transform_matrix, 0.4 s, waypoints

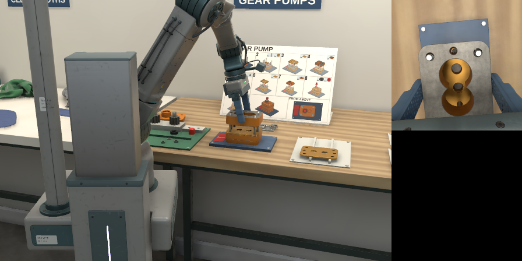R 334 -341 89, -8 -23 -97, -95 30 0, 84. Camera -1068 -212 492, 95 2 -31, 2 -100 -1
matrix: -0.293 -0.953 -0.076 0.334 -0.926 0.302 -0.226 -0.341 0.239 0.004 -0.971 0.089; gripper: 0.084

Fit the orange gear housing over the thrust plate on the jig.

matrix: -0.292 -0.954 -0.076 0.334 -0.926 0.301 -0.228 -0.341 0.240 0.004 -0.971 0.083; gripper: 0.074
